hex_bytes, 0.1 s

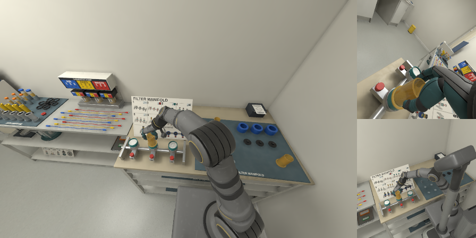R -160 577 393, 0 100 1, -100 0 5, 44, tips 13 10 104, 18 66 105, 3 66 105. Base. Camera 1550, 0 73 69, 100 0 0

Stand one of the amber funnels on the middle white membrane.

8008008008008008006278007E7800800822800800822800800800800
